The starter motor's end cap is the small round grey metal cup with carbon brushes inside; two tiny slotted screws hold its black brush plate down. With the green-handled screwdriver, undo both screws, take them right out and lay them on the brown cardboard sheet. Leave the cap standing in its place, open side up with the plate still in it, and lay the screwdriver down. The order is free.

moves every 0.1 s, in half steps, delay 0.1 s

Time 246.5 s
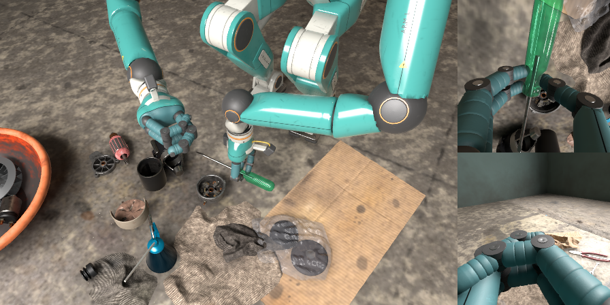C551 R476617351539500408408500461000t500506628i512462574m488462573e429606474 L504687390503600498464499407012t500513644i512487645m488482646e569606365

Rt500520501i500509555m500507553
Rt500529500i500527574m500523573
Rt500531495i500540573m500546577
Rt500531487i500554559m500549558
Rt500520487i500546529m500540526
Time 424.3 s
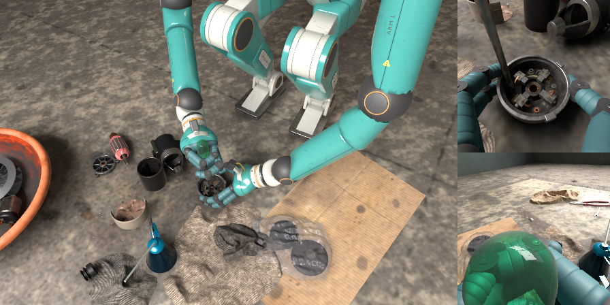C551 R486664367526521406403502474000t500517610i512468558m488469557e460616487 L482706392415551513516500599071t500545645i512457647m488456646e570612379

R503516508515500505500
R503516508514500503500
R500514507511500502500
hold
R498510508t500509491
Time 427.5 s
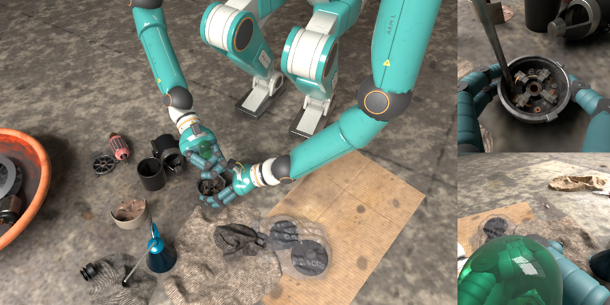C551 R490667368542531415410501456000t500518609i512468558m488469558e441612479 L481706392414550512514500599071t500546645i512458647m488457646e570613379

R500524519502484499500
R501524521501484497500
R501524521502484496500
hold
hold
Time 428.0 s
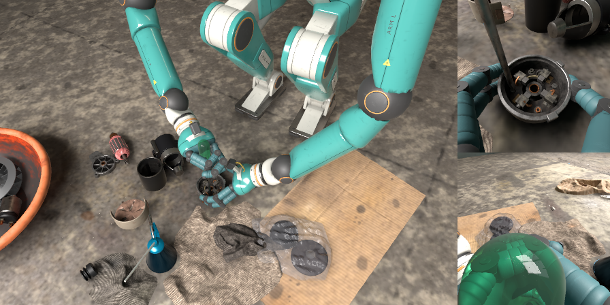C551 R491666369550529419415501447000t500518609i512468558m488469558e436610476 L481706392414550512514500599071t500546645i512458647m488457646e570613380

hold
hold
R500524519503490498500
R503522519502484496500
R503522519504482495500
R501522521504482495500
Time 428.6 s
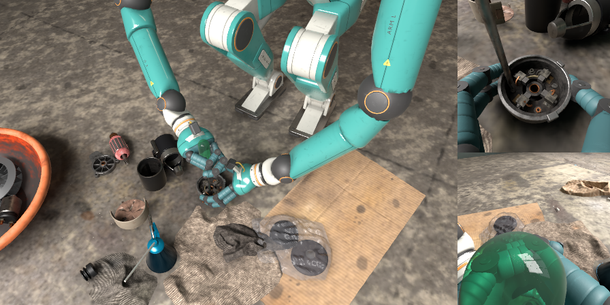C551 R493666370556528422419500441000t500518609i512468558m488469558e434609473 L481706392414550512514500599071t500546645i512459647m488457646e570613380

hold
hold
hold
R494522513504496500500
hold
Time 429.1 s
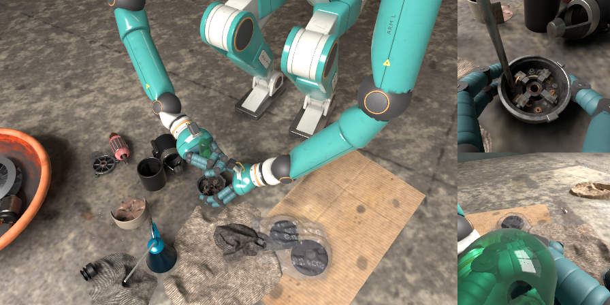C551 R493666371560527425422501438000t500518609i512468558m488469558e432608471 L482706392415550512514500599071t500546645i512459647m488457646e570613380

hold
R494516509501500497500e514508510
R493508504496504493500e524512516
R494502502493504493500e525512513
R494498499491504494500
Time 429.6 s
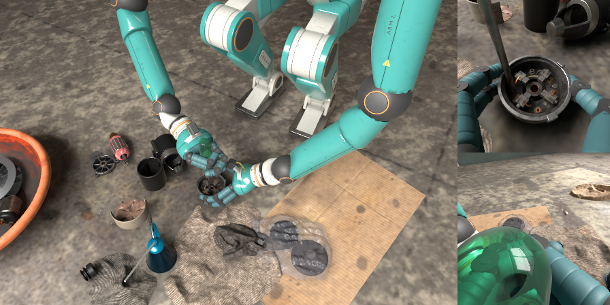C551 R493666371560523423421503439000t500518609i512468558m488469558e435610473 L482706392415550513515500599071t500546645i512459647m488457646e570613379

R497500499
R498502501
R498502501499500498500
hold
hold
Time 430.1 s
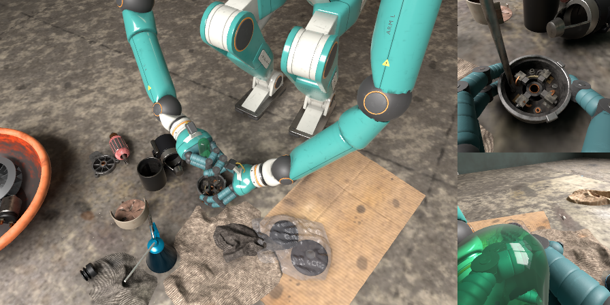C551 R493665371560520422420503440000t500518609i512468558m488469558e437611474 L482706392415550513516500599071t500546645i512459647m488457646e569612379

R496502498498508501500
R493504497498516501500
R493504497500518500500
R491504496501518502500
R488504496501520502500
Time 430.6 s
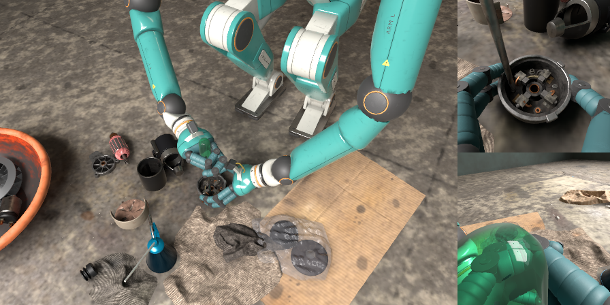C551 R491665369550520415414502450000t500518609i512468558m488469558e443613479 L482706392415550514516500599071t500546645i512459647m488457646e569612379

R491504496500520500500
R491502496500520500500
R489504498499520503500
R490504499499520503500
R488504500501518502500
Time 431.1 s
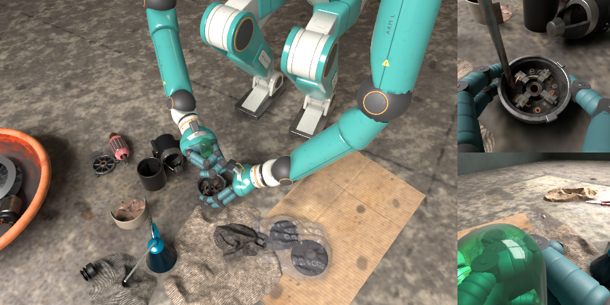C551 R489665368536520409407503464000t500518609i512468558m488469557e454616484 L482706392415550514516500599071t500546645i512459647m488457646e569612378

R491504501501512502500
hold
hold
hold
R499508503502496503500
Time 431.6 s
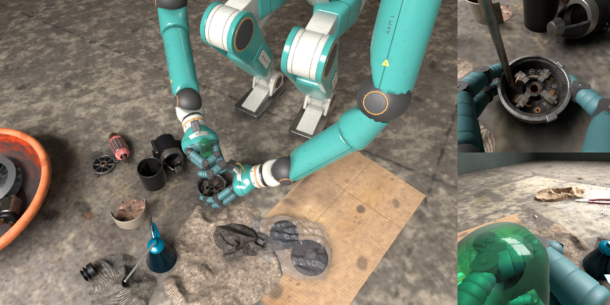C551 R487665368530520407405503470000t500518609i512468558m488469557e457616486 L482706392415550514516500599071t500546645i512459647m488457646e569612378

R499514503507490503500
R500518504509488504500
R499520506508490505500
R497518507505494504500
hold
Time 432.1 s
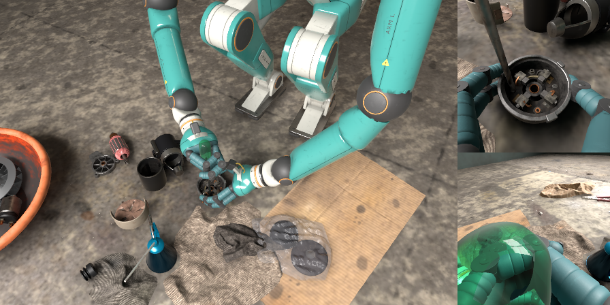C551 R489666367537525410407503463000t500518609i512468558m488469558e449615482 L482706392415551514516500599071t500546645i512459647m488457646e569612379

R495516508
hold
R495516508501498502500
R499522513505494504500
R499528517509488506500
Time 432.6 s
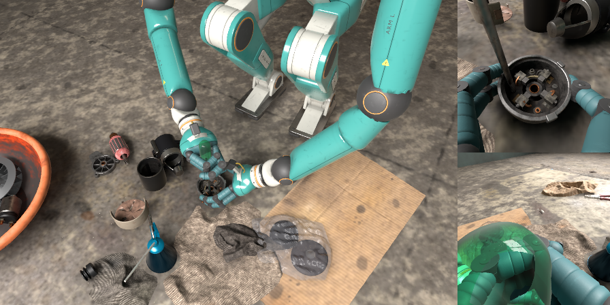C551 R489667368538527412408503461000t500518609i512468558m488469558e447614481 L482706392415551514516500599071t500546645i512459647m488457646e569612379

R498534520511486507500
R495538522511488507500
R491538523509492506500
hold
hold
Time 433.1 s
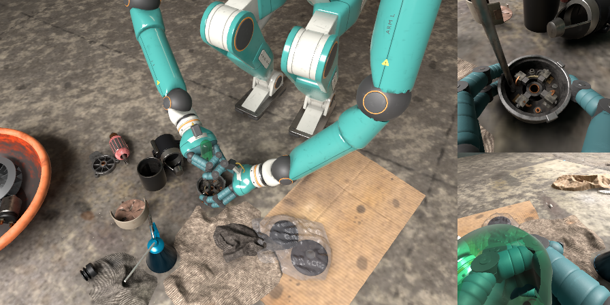C551 R491668369545531416412503453000t500518609i512468558m488469558e440612477 L481706392415550513516500599071t500546645i512459647m488457646e569612379

hold
R490534521505492504500
R492534524504486502500
R491532527504484502500
R492534529502484503500
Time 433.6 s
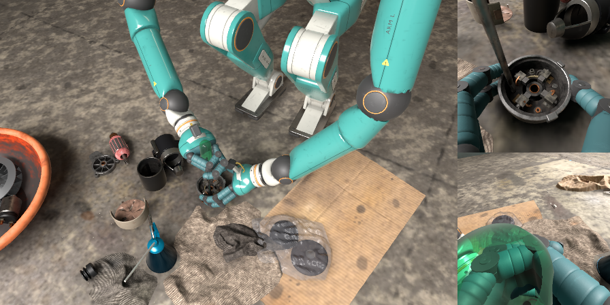C551 R492668370552531420416503446000t500518609i512468558m488469559e436610475 L481706392415550513515500599071t500546645i512459647m488457646e569613379

R492534524504488502500
hold
hold
Rm500499494
hold
R491532523504492502500
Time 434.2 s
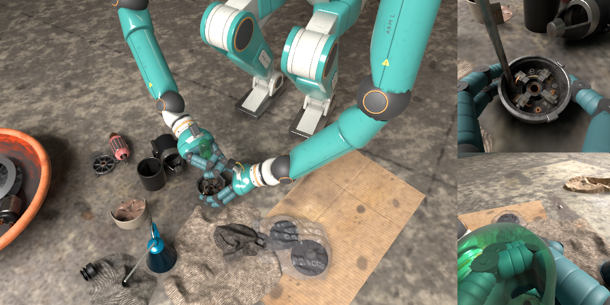C551 R492668370555531422418502443000t500518609i512468558m488469559e434609473 L481706392415550513515500599071t500546645i512459647m488457646e569613379

R492532524504484502500
R493532523503482501500
R494532525503482501500
hold
R487530517
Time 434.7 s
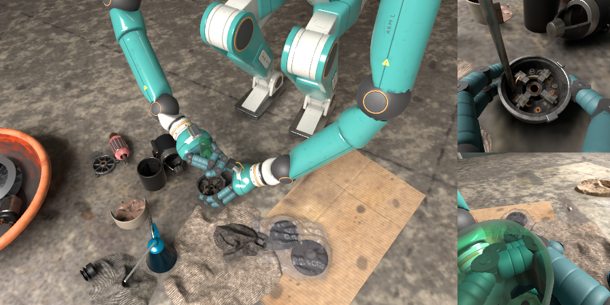C551 R494668372564530429425502434000t500518609i512468558m488469559e429606468 L481706392415550513515500599071t500546645i512459647m488457646e569613379

R486528516503498501500
hold
hold
R501500497492496498500
R505494497486494497500
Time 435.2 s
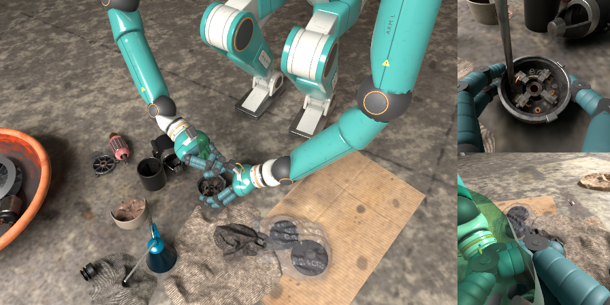C551 R493671374566529430427502432000t500518609i512468558m488469558e430607468 L482706391415550513516500599071t500546645i512459647m488457646e569612379

R505492497486494492500
R507490496486494490500
R507488496487494491500
R508488497489494490500
R507488496491494489500
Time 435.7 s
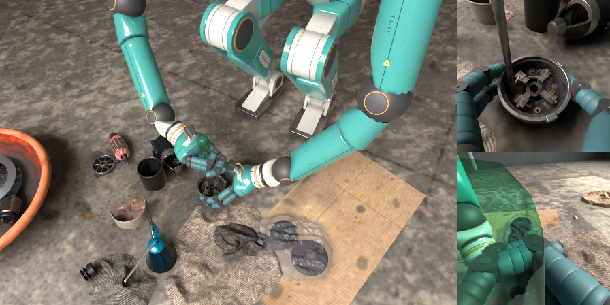C551 R494668374571516431430500428000t500518609i512468558m488469558e434609467 L482706391415550513516500599071t500546645i512459647m488457646e570612378

R505488497492496491500
R503492498494498494500
hold
hold
hold
R504498502500492500500
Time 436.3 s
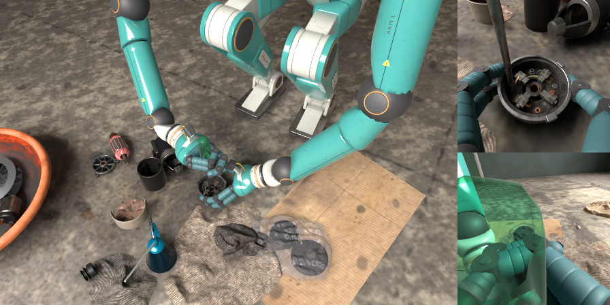C551 R495666373573510432432500427000t500518609i512468558m488469558e435610465 L482706391415551513516500599071t500546645i512459647m488457646e570612378

R506496506500486500500
R504496507500486500500
R504496507500486500500
R506496506500484500500
R506496506500484500500
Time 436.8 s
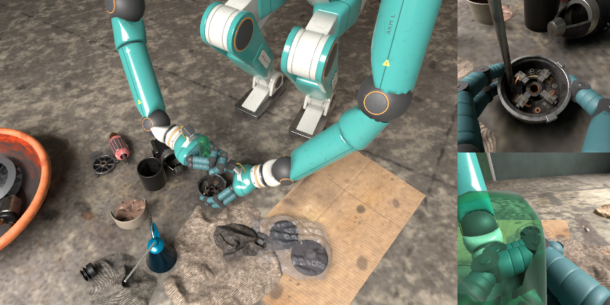C551 R497665375580510441441500420000t500518609i512468558m488469558e433607460 L482706391415551513516500599071t500546645i512459647m488457646e570612378

R504496507500484500500
R504496507500486500500
R502498503501492502500
hold
hold
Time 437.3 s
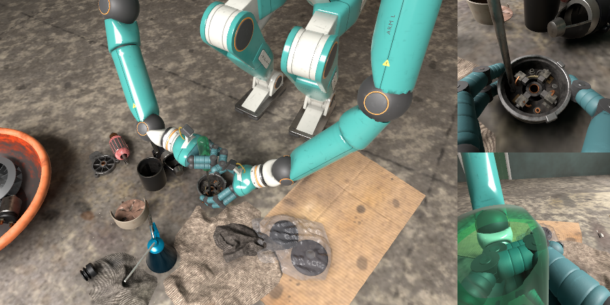C551 R498665377586510450450500413000t500518609i512468558m488469558e431606456 L482706391415551513516500599071t500546645i512459647m488457646e570612378

hold
R501498502500494500500
R503496505500486500500
R505494504500484500500
R505494504500484500500
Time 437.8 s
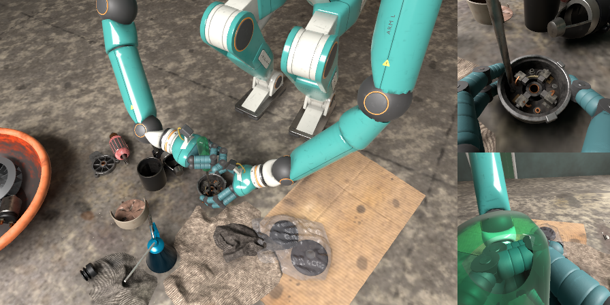C551 R498664377590510457457500410000t500518609i512468558m488469558e430605453 L482706391415551513516500599071t500546645i512459647m488457646e570612378

R503494505500486500500
R503494505500486500500
R503494505500484500500
R503496505501484502500
R502498503
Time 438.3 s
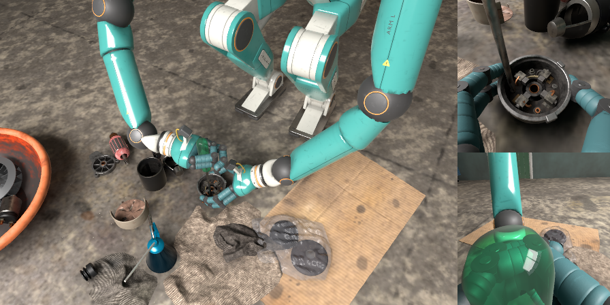C551 R499662379595510471471500404000t500518609i512468558m488469558e430603447 L482706391415551513516500599071t500546645i512459647m488457646e570612378

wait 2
R500500500500500500500
hold
R500504500502498506500
R498508501505498511500
R497510502504498514500
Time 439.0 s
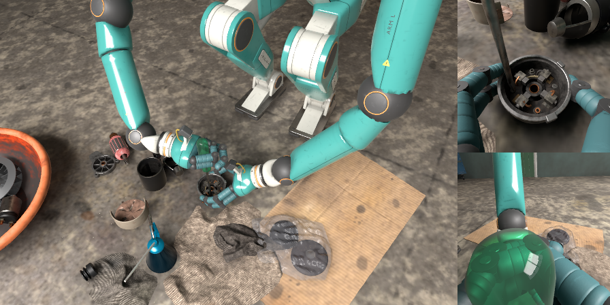C551 R500663380595513472472500404000t500518609i512468558m488469558e429601446 L482706391415551513516500599071t500546645i512459647m488457646e569612378

R497510502503498512500
R498506501503500508500
hold
hold
R497510502502496506500
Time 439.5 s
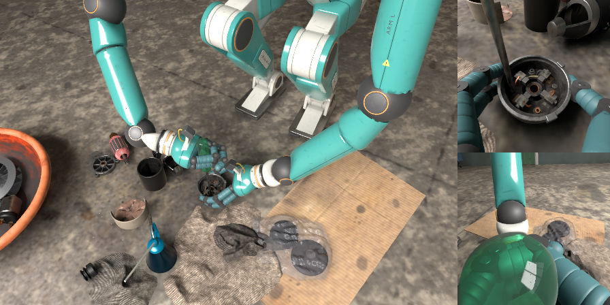C551 R499665380594520473472500404000t500518609i512468558m488469558e427600446 L482706391415551513516500599071t500546645i512459647m488457646e569612378

R494520506505496511500
R493526507507496515500
R491528508507496515500
R491526508
hold
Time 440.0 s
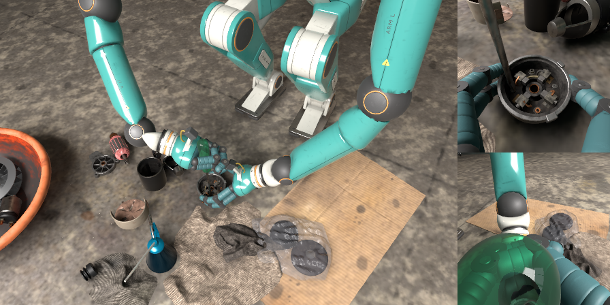C551 R500667380593530477475501403000t500518609i512468558m488469558e425598444 L482706392415551513516500599071t500546645i512459647m488457646e569612379

hold
R485524510505496504500
R484524512508494505500
R482526513508492505500
R481526515509492506500
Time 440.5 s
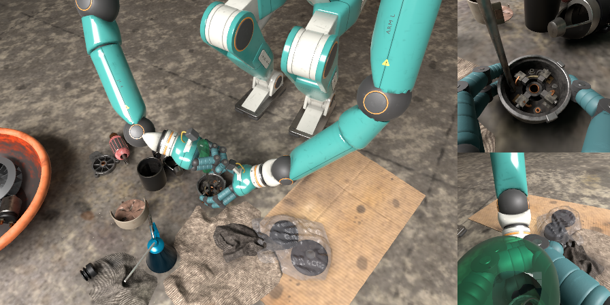C551 R499667381593532480478505403000t500518609i512468558m488469559e424596442 L482706392415551513515500599071t500546645i512459647m488457646e569612379

hold
hold
R484524512505498504500
hold
hold
R484526515508494505500 Lt500466493i500528493m500527496
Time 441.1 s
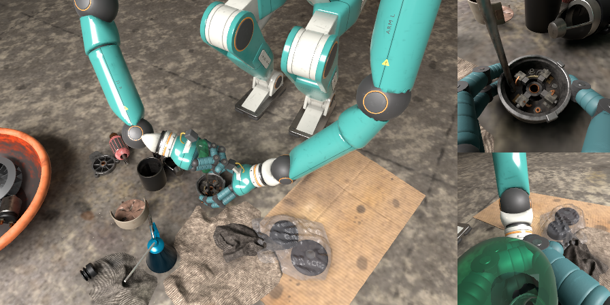C551 R499668381593532482479506402000t500518609i512468558m488469559e424596441 L481706392415550512514500599071t500546645i512459647m488457646e569613379

R484526515510492505500
R485524517510490505500
R484524520510490505500
Rm500499495
hold
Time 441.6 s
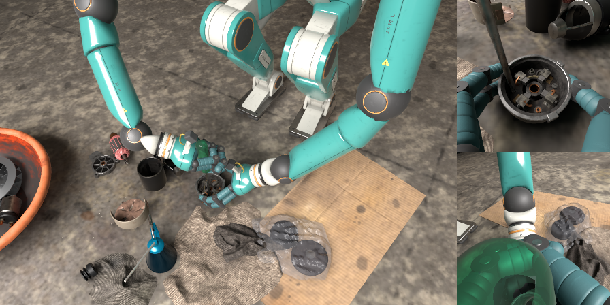C551 R499668382594533487484509402000t500519609i512468558m488469559e425595439 L481706392414550512514500599071t500546645i512459646m488457646e569613380

hold
R483524518509492506500
R482526521511490507500
R482526521513488509500m500500496
R482526521512488511500
hold
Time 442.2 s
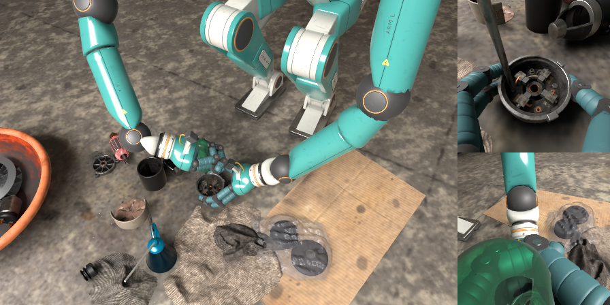C551 R499668383594534492488510401000t500519608i512468558m488469560e425594437 L481706392414550512514500599071t500546645i512459646m488457646e569613380

R480524517510494508500
hold
R481524515m500500497
hold
R482524516510490508500
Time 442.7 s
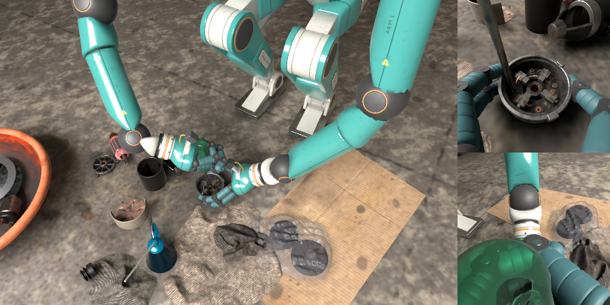C551 R499668384594534494490510401000t500519608i512468558m488469560e425594437 L481706392414550512513500599071t500546645i512459646m488457646e569613380

R481524519511484510500
R481524522511482510500
R480524520510484508500m500500498
hold
hold
